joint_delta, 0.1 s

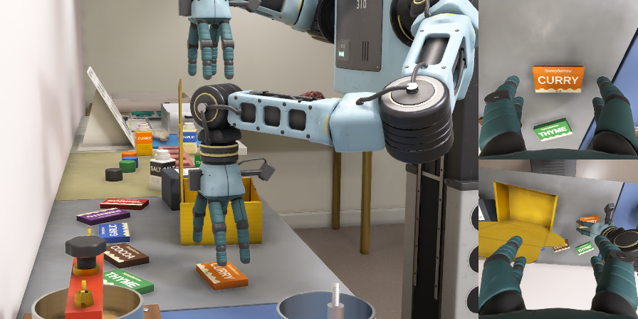R joints 107 10 -86 89 106 -97 -9, 414 37 325, 0 0 -100, 1 100 0, 106, tips 19 -61 132, 19 62 132, -19 62 132, -19 -62 132. L joints 42 45 -57 105 58 -94 -37, 440 197 57, 0 0 -100, -6 100 0, 112, tips 19 65 132, 19 -65 131, -19 -65 131, -19 65 131. Torso joints 732. Base. Camera 714 1249 385, -28 -95 -17, -96 28 0

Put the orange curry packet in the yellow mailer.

R495517496413491489484482t500511499i500489499m500489499r500511499 L477487480466468544490496t500497501i500506502m500506502r500494502 B500500500
